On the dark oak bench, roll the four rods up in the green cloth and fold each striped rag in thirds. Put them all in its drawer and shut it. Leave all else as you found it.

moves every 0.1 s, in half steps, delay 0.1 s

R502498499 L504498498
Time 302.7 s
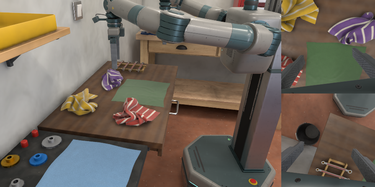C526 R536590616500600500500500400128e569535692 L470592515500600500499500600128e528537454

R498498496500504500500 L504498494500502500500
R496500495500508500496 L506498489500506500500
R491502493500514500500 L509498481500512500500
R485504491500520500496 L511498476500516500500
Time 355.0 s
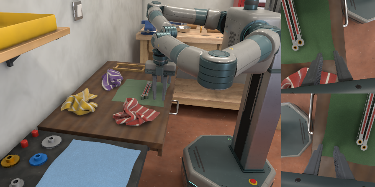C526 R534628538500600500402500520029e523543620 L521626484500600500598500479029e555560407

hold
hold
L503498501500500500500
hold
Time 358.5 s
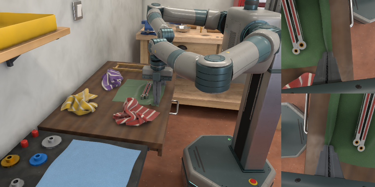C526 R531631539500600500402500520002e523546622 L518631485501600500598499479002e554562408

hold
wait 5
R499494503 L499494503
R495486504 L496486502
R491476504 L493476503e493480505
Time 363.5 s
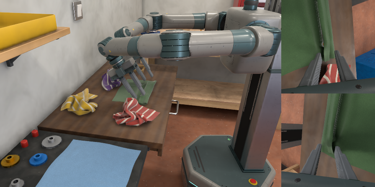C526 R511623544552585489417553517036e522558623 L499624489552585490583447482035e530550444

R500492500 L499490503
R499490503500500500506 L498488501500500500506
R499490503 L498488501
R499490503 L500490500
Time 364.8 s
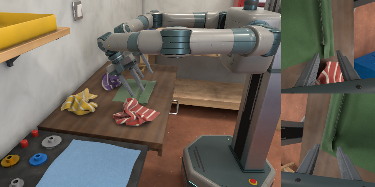C526 R508618545548587490413549509047e522555623 L496619490549587490586451491046e530546444

R481476506490476517500 L478476505490474517500e502472504
R481480506490474517500 L479482507490474517500
R479490507492474516500 L479488507491472515500
R479494507492472516500 L479494507491472515500
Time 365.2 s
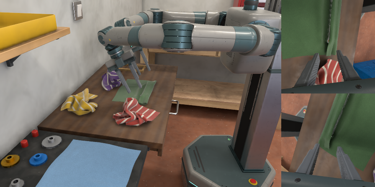C526 R505615545542590491409541495047e522552624 L493615490542590491591458504046e531542443

R476498506492470516500 L478498505491470515500
R477498507490466517495 L476500506490468517495
R475500508490464517500 L475500508490464517500
R475502508490462517500 L473500509491462519500
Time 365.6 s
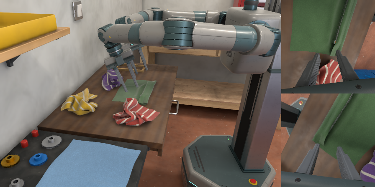C526 R500615546533594493408531475042e522551624 L489615491535594493591468525041e532540443

R473502509490460517500 L473502509491460519500
R473504509492460516500 L472502510491460519500e502490504
R472504510493458518500 L472504510493458518500e499490507
R472504512493458518496 L472502510493458518496
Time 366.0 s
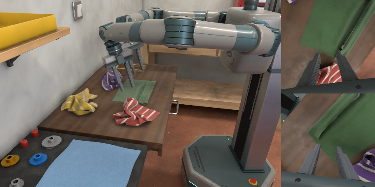C526 R496615548526596495414520453042e523551624 L484616492526596495586479547041e532538443

R472504512494456518500 L471504508494456518500
R472504512494456518500 L472504510494456518500
R473504509496456517500 L472506510495456515500
R473506509496458517500 L473506509495458515500
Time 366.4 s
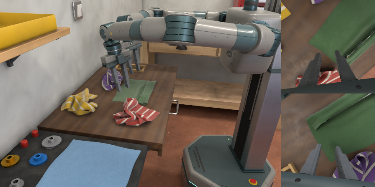C526 R491616549518598496425511435038e523551625 L479617494518598497575488565037e532537442

R475506508497460514500 L473506509497458514500
R476506510497460514493 L475506508497460514493e500498504
R480508509499462513500 L477506507499462513500e498498505
R480508509499464513500 L479508507501464513500e498496505
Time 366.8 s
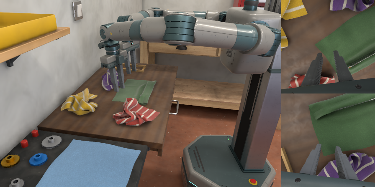C526 R486618551509600498445503417031e523552626 L474618495510599498555496583030e532536443

R483510507500466511500 L481508506500468511500e498502505
R483508507501470508500 L483508505499470509500
R486510504500474506500 L485508506501474508500
R486510504500476506500 L489510505500476506500
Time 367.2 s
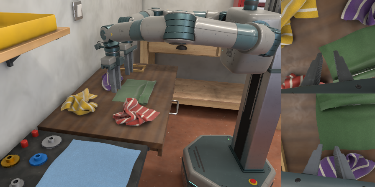C526 R483620552504600499462501408031e523552626 L470620496505600499539499592030e532536443

R491514504500480506500 L491514504500480506500
R493518503500482504500 L493518503500482504500
R494524502500484504500 L494524502501484502500
R494528502501486502500 L494528502501486502500
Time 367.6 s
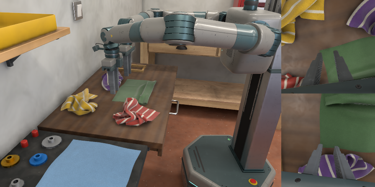C526 R481622552501600500473500404031e523554626 L468623496502600500528500596030e532538443

R496528502501490502500 L496528502501488502500
R498522501501492502500 L498524501499492503500
R501514502 L501514502499494503500
hold
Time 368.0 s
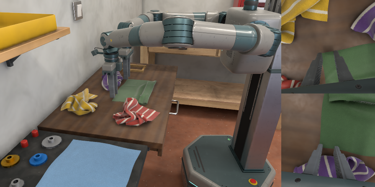C526 R480627552500600500479500402031e523556626 L467627497501600500521500598030e531540444

L503500501
hold
hold
hold
R501502502 L501502502
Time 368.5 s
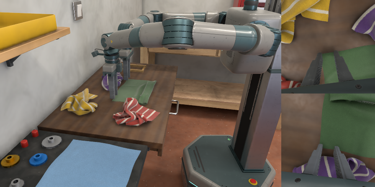C526 R480628552500600500479500402031e523556626 L467628497500600500520500598030e531540443

R501506502 L501506502
R500512500 L501512502
R500514500 L501514502
R500514500 L500512500
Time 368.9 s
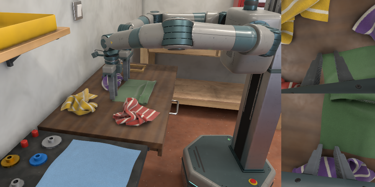C526 R480629552500600500479500402031e523557626 L467630497501600500520500598030e531541444

R501510502 L500508500
hold
L503502501
R500500500500500500496 L503502501500500500496
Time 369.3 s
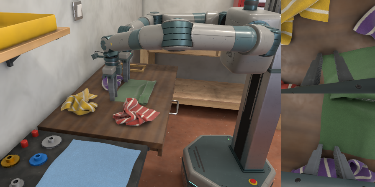C526 R480631552500600500479500402031e523558626 L467631497500600500520500598030e531542444

hold
hold
L502502499500500500497
hold
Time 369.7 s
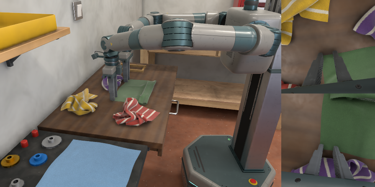C526 R480631552500600500479500402027e523558625 L467631497500600500520500598024e531542444

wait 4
L503502501500500500503
hold
hold
L502502499500500500497
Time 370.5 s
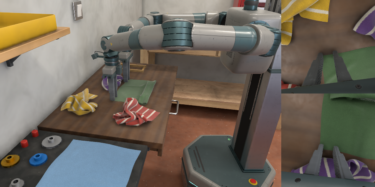C526 R480631552500600500479500402027e523558625 L467631497501600500520500598027e531542444

hold
hold
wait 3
L503502501500500500503
hold
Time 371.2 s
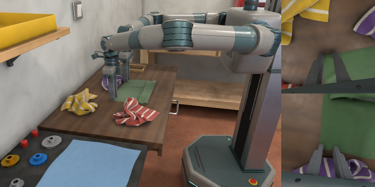C526 R480631552500600500479500402027e523558625 L467631497501600500520500598024e531542444

L503502501500500500497
hold
hold
hold
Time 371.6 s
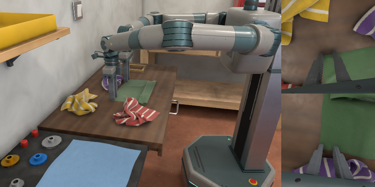C526 R480631552500600500479500402027e523558625 L467631497501600500520500598024e531542444

hold
hold
L502502499500500500503
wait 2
L502502499500500500497
hold
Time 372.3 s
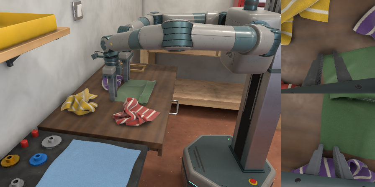C526 R480631552500600500479500402027e523558625 L467631497501600500520500598026e531542444

hold
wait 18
R501500502500500500495 L503502501500500500497
hold
R502500499
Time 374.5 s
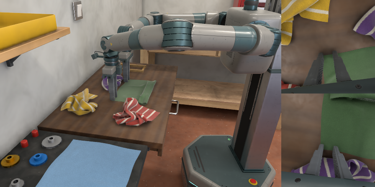C526 R480631552500600500479500402022e523558625 L467631497501600500520500598021e531542444

hold
R502500499500500500496 L503502503500500500496
R501500497
R501500497500500500496 L504502505500500500495
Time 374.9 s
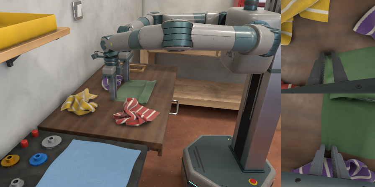C526 R480631552500600500479500402018e523558625 L467631497501600500520500598018e531542444

R500500496 L503502507e496502510
R500500494500500500496 L504502509500500500496e495500513
R499500492 L505502511
R499500492500500500497 L505502511500500500497
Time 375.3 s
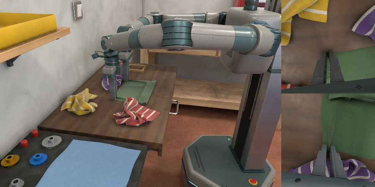C526 R479631551500600500479500402010e522558624 L467631498501600500520500598008e530541445

R499500492 L505502511
R501500493 L504502509500500500505
hold
L504502505
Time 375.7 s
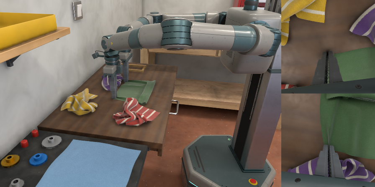C526 R479631550501600500479500402003e522558623 L467631499501600500520500598004e530541446

R502500499498500501495 L504502505500500500495
R501500497
hold
hold
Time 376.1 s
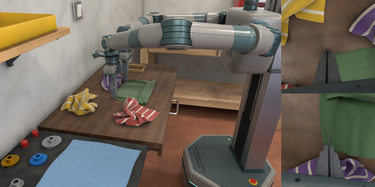C526 R479631550500600500479500402002e522558623 L468631500500600500520500598001e530541446

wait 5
R504492500 L507494501
R508484499 L512486502
R512470497 L515474500
R516460497 L519462499
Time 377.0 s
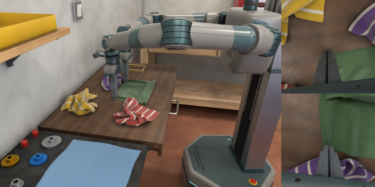C526 R479630549500600500479500402002e522557623 L468630500501600500520500598001e531540445

R518456497e499472498 L521456498e503490492
R521456498 L523454497e509476490
R521456498501500502500 L523454497e511472489
R523456497 L524456496501500502500e513468486
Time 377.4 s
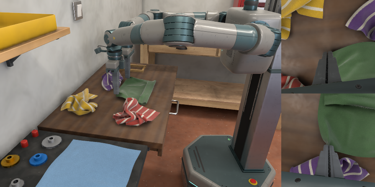C526 R482623549500600500479500402002e522552624 L471623499500600500520500598001e533536442

R524456496502500504500 L526454495502500504500
R526454495502500506500 L526454495502502506500
R528454495503500507500 L528454495502500506500
R531456496501500508500 L531456496501500508500
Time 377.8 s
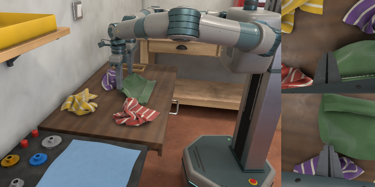C526 R486616548497600501479500402002e523547625 L475616498498600501521500598001e536530438

R533458495501500508500 L533458495501500508500
R537462495501500508500 L534462494502500510500
R541466494501498508500 L538466493502500510500
R544470492501498508500 L544468490502500510500
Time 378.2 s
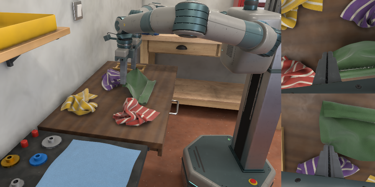C526 R491609547492600501479500402002e524543626 L480609497492600502520500598001e541526431

R548474491502500510500 L550472490501500508500
R553474491502500510500 L553472491501500508500e534480462
R556476489502500510500 L557476491503500507500e536480461
R559478490504500509500 L559478490504500509500
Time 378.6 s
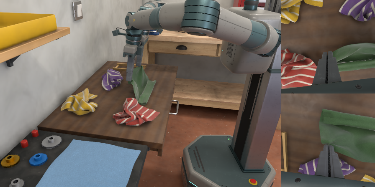C526 R499605545486599502480500402002e524539627 L488605495487599503520500598001e547523425

R559484490504500509500 L558484489502500510500
R558488489502500510500 L558488489502500510500
R556496489502500510500 L556496489502500510500
R554502490502500510500 L555500492502500510500
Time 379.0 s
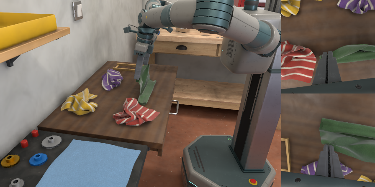C526 R507602543481598504480500402002e525536625 L496603494482598504520500598001e552521419

R553510491502500510500 L553508491502500510500
R553516491502500510500 L553514491502500510500
R551520492502500510500 L551520492502500510500
R549524492502500510500 L549524492502500510500
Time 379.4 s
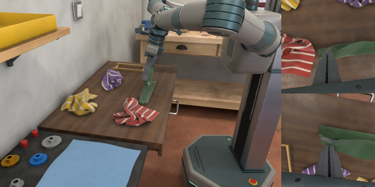C526 R516604541475597505480500402002e524535622 L505604492475597505520500598001e557522413

R545524494501500508500 L545526494501500508500e518514475
R539526494501500508500 L541526494501500508500e515514479
R533528497501500508500 L534526494501500508500e512516482
R529528497501500508500 L529526497503500507500
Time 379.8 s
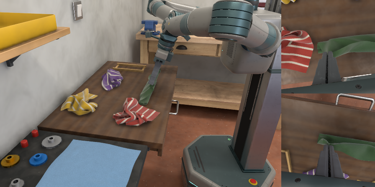C526 R524609540469595506480500402002e523536616 L513609490469595507520500598001e561525408

R529530497502500506500 L527530497502500506500
R524530496502500506500 L525530498502500506500
R523532497502500506500 L523532497500500506500
R519532499500500506500 L519532499500500506500
